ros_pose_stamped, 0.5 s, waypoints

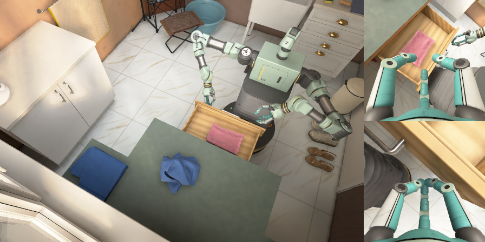R 287 -329 716, 39 37 -84, 29 -92 -27, 0, tips 0 -7 147, 7 4 147, -6 4 147. L 415 28 1002, 27 -64 -72, -41 -75 52, 38, tips 0 27 147, 23 -14 147, -24 -14 147. Base. Camera 1254 -57 2183, -43 -23 -87, -47 88 0
right_pose: {position: {x: 0.2873, y: -0.3295, z: 0.7156}, orientation: {x: -0.953, y: -0.110, z: -0.225, w: 0.169}}
right_gripper: {position: 0.0000}
right_thumb: {thumb_x: 0.0000, thumb_y: -0.0071, thumb_z: 0.1471}
right_index: {index_x: 0.0068, index_y: 0.0040, index_z: 0.1467}
right_middle: {middle_x: -0.0062, middle_y: 0.0040, middle_z: 0.1468}
left_pose: {position: {x: 0.4146, y: 0.0276, z: 1.0019}, orientation: {x: 0.915, y: -0.154, z: 0.199, w: 0.316}}
left_gripper: {position: 0.0383}
left_thumb: {thumb_x: 0.0000, thumb_y: 0.0269, thumb_z: 0.1467}
left_index: {index_x: 0.0234, index_y: -0.0137, index_z: 0.1466}
left_middle: {middle_x: -0.0237, middle_y: -0.0137, middle_z: 0.1468}
base: {forward: 0.0000, left: 0.0000, turn_left: 0.000}

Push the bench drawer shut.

right_pose: {position: {x: 0.3398, y: -0.3292, z: 0.7137}, orientation: {x: -0.949, y: -0.081, z: -0.252, w: 0.173}}
right_thumb: {thumb_x: 0.0000, thumb_y: -0.0025, thumb_z: 0.1449}
right_index: {index_x: 0.0028, index_y: 0.0017, index_z: 0.1443}
right_middle: {middle_x: -0.0008, middle_y: 0.0011, middle_z: 0.1441}
left_pose: {position: {x: 0.4140, y: 0.0277, z: 1.0022}, orientation: {x: 0.915, y: -0.154, z: 0.199, w: 0.316}}
left_gripper: {position: 0.0382}
left_index: {index_x: 0.0235, index_y: -0.0139, index_z: 0.1465}
left_middle: {middle_x: -0.0230, middle_y: -0.0129, middle_z: 0.1469}
base: {forward: -0.0004, left: 0.0000, turn_left: -0.001}
